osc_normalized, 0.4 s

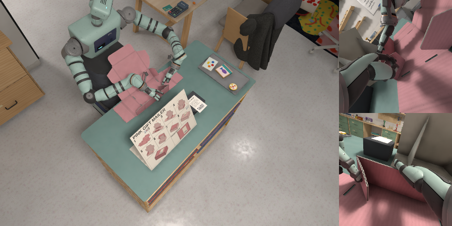R 611 10 846, 17 49 -86, 98 -17 9, 0, tips 54 80 67, 19 68 88, 5 71 93. L 594 132 861, 4 -16 -99, -20 96 -17, 0, tips 28 -65 79, 25 -90 103, 4 -34 54. Base. Camera 1203 -600 2239, -28 36 -89, 73 68 5

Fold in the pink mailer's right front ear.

[0.000, 0.000, 0.000, 0.000, 0.000, 0.000, 1.00, 0.000, 0.000, 0.000, 0.000, 0.000, 0.000, -0.007, 0.000, 0.006, 0.008, -0.067, 0.023, -0.060, -0.019, 0.063, 1.00, 0.000, 0.000, 0.000, 0.003, -0.014, -0.008, 0.000, 0.000, 0.000, 0.000, 0.000, 0.000]
